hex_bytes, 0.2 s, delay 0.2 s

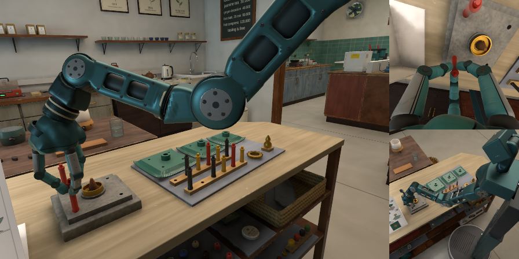R -278 256 437, 0 100 0, 93 0 37, 9, tips 0 -12 152, 12 7 152, -11 6 152. Base. Camera 360, -1 30 95, 100 4 0

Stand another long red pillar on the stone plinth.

800800800800800800FFF8007C682484982782F7B282C835800800800
